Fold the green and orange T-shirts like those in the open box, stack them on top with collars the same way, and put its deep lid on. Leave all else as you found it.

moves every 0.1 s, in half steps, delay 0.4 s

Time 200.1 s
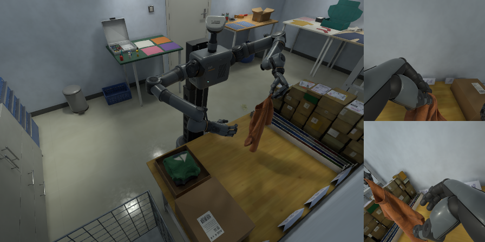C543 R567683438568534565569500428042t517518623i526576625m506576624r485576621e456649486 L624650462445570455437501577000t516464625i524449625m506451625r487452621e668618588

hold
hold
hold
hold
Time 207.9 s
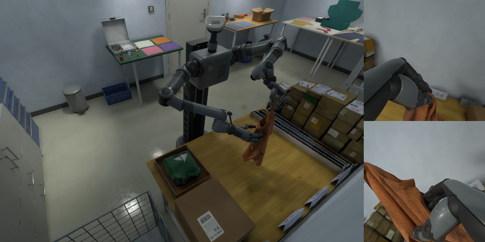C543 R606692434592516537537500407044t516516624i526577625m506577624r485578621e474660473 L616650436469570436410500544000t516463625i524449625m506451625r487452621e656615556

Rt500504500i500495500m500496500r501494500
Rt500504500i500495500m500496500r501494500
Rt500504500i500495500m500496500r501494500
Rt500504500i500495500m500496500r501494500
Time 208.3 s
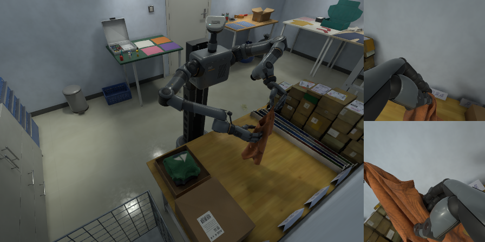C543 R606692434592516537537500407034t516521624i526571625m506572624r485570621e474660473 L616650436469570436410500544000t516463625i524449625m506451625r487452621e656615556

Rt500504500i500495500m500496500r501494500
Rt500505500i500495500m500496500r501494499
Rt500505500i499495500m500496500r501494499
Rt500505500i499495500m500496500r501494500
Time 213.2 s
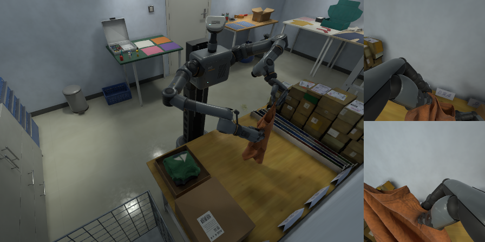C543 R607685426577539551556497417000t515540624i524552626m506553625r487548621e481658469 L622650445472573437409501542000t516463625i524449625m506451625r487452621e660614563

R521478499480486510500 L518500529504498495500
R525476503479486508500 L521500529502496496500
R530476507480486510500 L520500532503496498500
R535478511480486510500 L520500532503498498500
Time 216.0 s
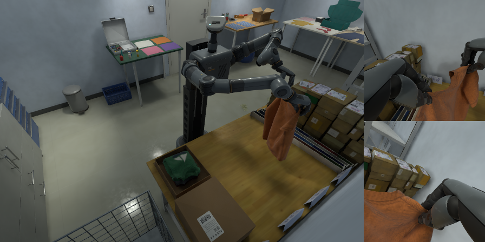C543 R657661442532595505594469486000t515540624i524552626m506553625r487548621e534638468 L653654486496586449405512528000t516463625i524449625m506451625r487452621e668617602

hold
hold
hold
hold
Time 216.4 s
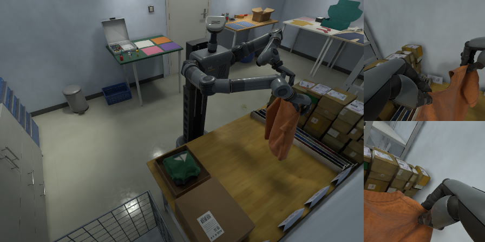C543 R657661443532595505594469487000t515540624i524552626m506553625r487548621e534638468 L653654486496586449405512528000t516463625i524449625m506451625r487452621e668617602

hold
hold
hold
hold
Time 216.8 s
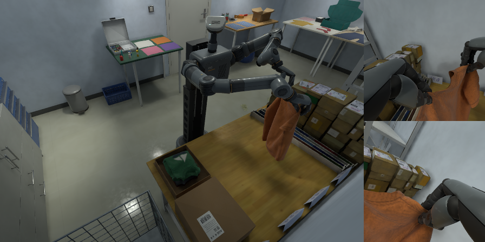C543 R657661443532595505594469487000t515540624i524552626m506553625r487548621e534638468 L653654486496586449405512528000t516463625i524449625m506451625r487452621e668617602

hold
hold
hold
hold
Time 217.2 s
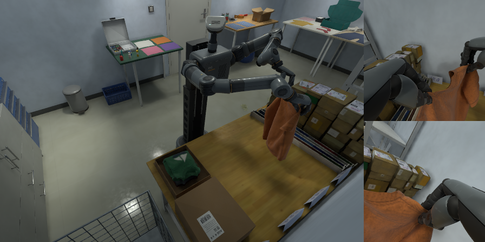C543 R657661443532595505594469487000t515540624i524552626m506553625r487548621e534638468 L653654486496586449405512528000t516463625i524449625m506451625r487452621e668617602

hold
hold
hold
hold
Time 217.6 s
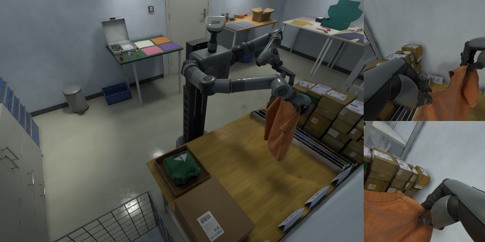C543 R657661443532595505594469487000t515540624i524552626m506553625r487548621e534638468 L653654486496586449405512528000t516463625i524449625m506451625r487452621e668617602

hold
hold
hold
hold
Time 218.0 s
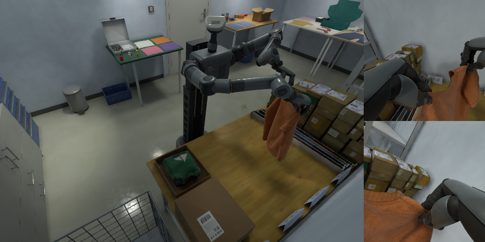C543 R657661443532595505594469487000t515540624i524552626m506553625r487548621e534638468 L653654486496586449405512528000t516463625i524449625m506451625r487452621e668617602

hold
hold
hold
hold
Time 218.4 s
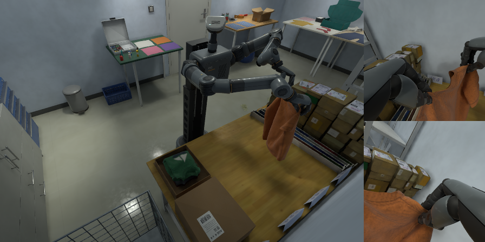C543 R657661443532595505594469487000t515540624i524552626m506553625r487548621e534638468 L653654486496586449405512528000t516463625i524449625m506451625r487452621e668617602

hold
hold
hold
hold
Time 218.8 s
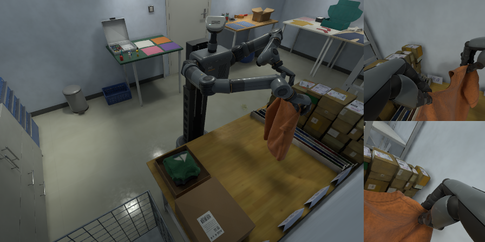C543 R657661443532595505594469487000t515540624i524552626m506553625r487548621e534638468 L653654486496586449405512528000t516463625i524449625m506451625r487452621e668617602

hold
hold
hold
hold
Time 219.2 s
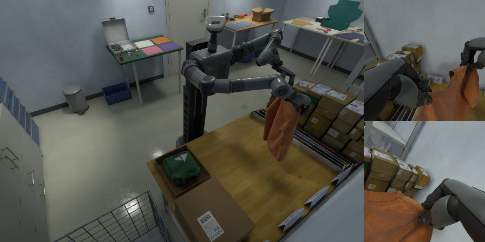C543 R657661443532595505594469487000t515540624i524552626m506553625r487548621e534638468 L653654486496586449405512528000t516463625i524449625m506451625r487452621e668617602

R518508503 L516508507
R535518507 L532518510
R546528509 L542528511
R543536508 L540536511
R518542503 L515542505e501506506
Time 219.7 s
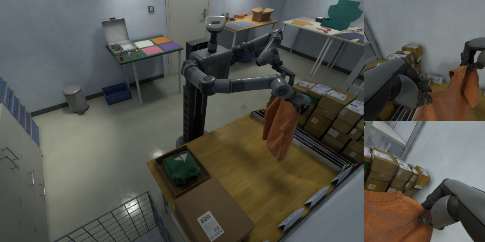C543 R657661443532595505594469487000t515540624i524552626m506553625r487548621e534638468 L653654486496586449405512528000t516463625i524449625m506451625r487452621e668617602

R487542494499498498500 L483542496
R461540487e458516482 L454538486499498498500
R447542484501498497500e446518477 L440542483
R449542482501498497500e445522480 L440542483501498497500
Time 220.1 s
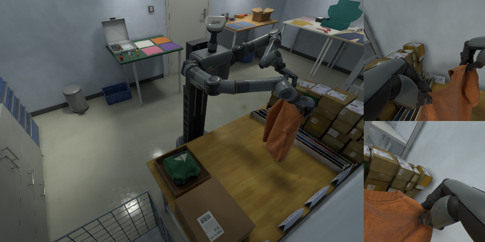C543 R666667444532595505594469487000t515540624i524552626m506553625r487548621e543641472 L661660488496586449405512528000t516463625i524449625m506451625r487452621e668620607

R455544485499498498500e452524483 L448544485501500497500
R458542489499498498500e454518486 L452544488
R458542489499498498500 L453544489499502498500
R455540488 L452542488
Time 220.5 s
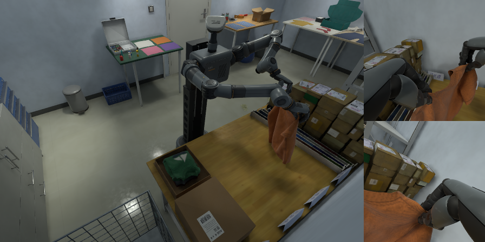C543 R660676442533594505594468488000t515540624i524552626m506553625r487548621e536645468 L653669486497585448405513527000t516463625i524449625m506451625r487452621e669620600

R455540488499498498500 L451542486
R457542487499496498500 L452544488502500499500e490508435
R457542487 L452544488e487508435
R457542487 L454542486501502497500e487516437
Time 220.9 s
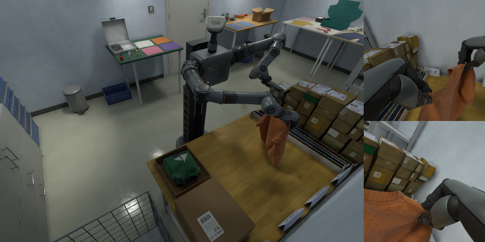C543 R650686439534594505593466489000t515540624i524552626m506553625r487548621e525650465 L643679483498586448405514528000t516463625i524449625m506451625r487452621e670622587

R456542490499498498500 L455544488
R456540490 L453542489e484542441
R457540487499498498500 L453544489501500497500e489562445
R458542489 L452544488e490568450
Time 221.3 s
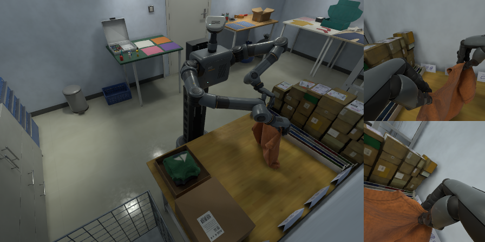C543 R641695436535593505593465491000t515540624i524552626m506553625r487548621e517654464 L632689479498586449405515528000t516463625i524449625m506451625r487452621e668624573

R458542489498496501500 L454544486
R457540487497496499500 L454544486499502498500
R458542489 L453544489
R458542489 L453544489501502497500
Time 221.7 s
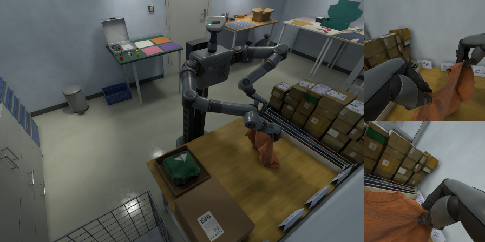C543 R631704433537593504593464493000t515540624i524552626m506553625r487548621e508659464 L622698477500586449406517529000t516463625i524449625m506451625r487452621e666634561

R459540488499498498500 L453544489e464526454
R459542488 L455544488500502500500e463536460
R459542488499498498500 L455546488500502500500e468558471
R460542489497498499500 L455546488501502497500e467556474
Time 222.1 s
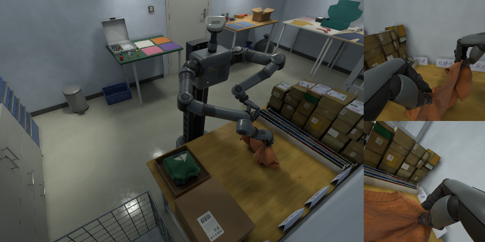C543 R622714430537593504593463495000t515540624i524552626m506553625r487548621e502664465 L612708473500586449406518530000t516463625i524449625m506451625r487452621e661644550

R459544490 L455546488501504497500e462548474
R460540489499498498500 L455544488e465554482
R460542489499498498500 L456546490500502500500e463558486
R460542489497498499500 L456546490500504500500e462554488
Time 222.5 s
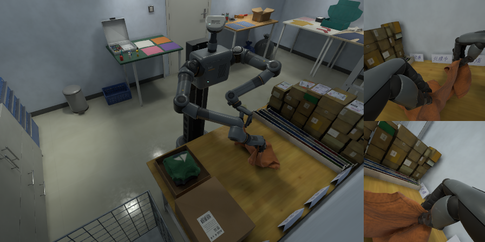C543 R613723427538592504592462497000t515540624i524552626m506553625r487548621e496670467 L601718471501586450407519531000t516463625i524449625m506451625r487452621e653653541

R460540489 L456546490499504498500e461558494
R460542489497498499500 L455546488e455554493
R461542491 L455546488502502499500e455552495
R460542489499498498500 L455546488502504499500e455560504
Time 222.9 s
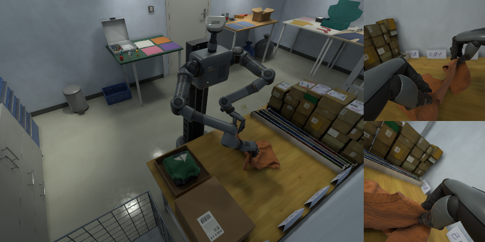C543 R604733425539592503592461498000t515540624i524552626m506553625r487548621e492675470 L591729468501587450408520533000t516463625i524449625m506451625r487452621e645665536

R460542489 L456546490e455564511
R461542491497498499500 L456546490499502498500e450554510
R461542491 L456544490499504498500e448550511
R460542489499498498500 L455544488499506498500
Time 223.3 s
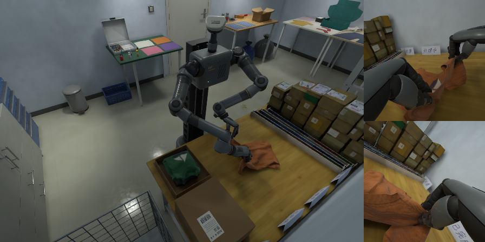C543 R595742423540592502592460500000t515540624i524552626m506553625r487548621e489680473 L582739465501587451408521534000t516463625i524449625m506451625r487452621e635677534

R460544489 L455546488497506499500
R460544489500498500500 L455544488497506499500e448532511
R463542490499496498500 L456544490498508501500e448542523
R466536491 L459540490498508501500e451538524
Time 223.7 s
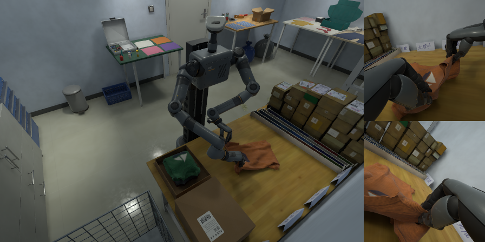C543 R587751420540591501591460502000t515540624i524552626m506553625r487548621e488685476 L572749462501587451410522537000t516463625i524449625m506451625r487452621e624689536

R471532495500498500500 L464534492498506501500e454530521
R478524495500498500500 L473524495498504501500e466522517
R483516496500498500500 L482516497498504501500e477514512
R492508498 L492508498
